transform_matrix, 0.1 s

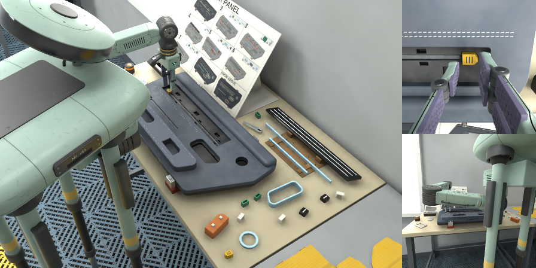R 658 178 899, 0 0 -100, 33 94 0, 26. Base. Camera -319 -746 1903, 57 45 -69, 62 -78 0
matrix: -0.945 0.328 0.003 0.658 0.328 0.945 0.001 0.178 -0.002 0.002 -1.000 0.899; gripper: 0.026
base: 0.000 0.000 0.000

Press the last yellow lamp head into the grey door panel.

matrix: -0.961 0.278 0.003 0.650 0.278 0.961 0.001 0.167 -0.002 0.002 -1.000 0.932; gripper: 0.029
